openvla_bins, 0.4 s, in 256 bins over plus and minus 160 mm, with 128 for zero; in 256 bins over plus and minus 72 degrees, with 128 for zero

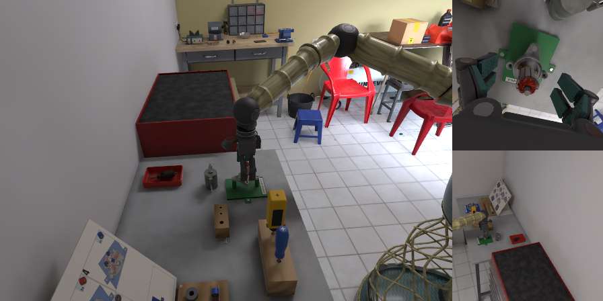R 71 66 942, 4 82 57, -8 -57 82, 100. Camera 695, -4 -82 -57

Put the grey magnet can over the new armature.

125 103 111 128 128 128 228
